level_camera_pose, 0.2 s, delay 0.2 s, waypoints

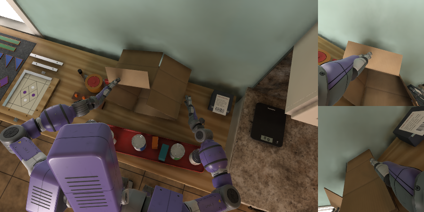R 101 1068 391, -88 9 46, 45 48 75, 28, tips 55 104 75, 27 141 101, 4 154 102, -18 145 97. L -197 1052 440, 90 43 -2, 4 -14 -99, 28, tips 56 -104 74, 26 -144 97, 5 -151 105, -18 -145 98. Base. Camera 1219, 1 94 34, 100 -1 0
R525767348412509546545548575028t500500500i500500500m500500500r500500500 L451763360590543498504486401028t500500500i500500500m500500500r500500500 B500500500

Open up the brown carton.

R526767348412509546545548575028i500503496r500501499 L451762359590543496503485401031m499492486
